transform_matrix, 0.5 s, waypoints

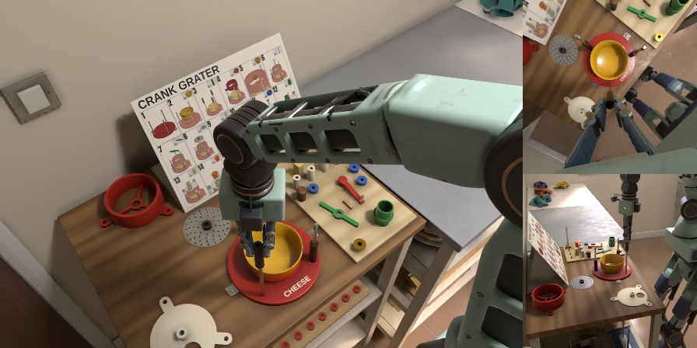R 388 67 218, 1 1 -100, -64 -77 -1, 17. Base. Camera 48 268 889, 54 -35 -77, -59 -81 -5
matrix: 0.771 -0.637 0.009 0.388 -0.637 -0.771 0.006 0.067 0.004 -0.010 -1.000 0.218; gripper: 0.017
base: 0.000 0.000 0.000

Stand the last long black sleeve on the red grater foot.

matrix: 0.777 -0.629 -0.002 0.388 -0.629 -0.777 0.001 0.067 -0.003 0.000 -1.000 0.138; gripper: 0.011
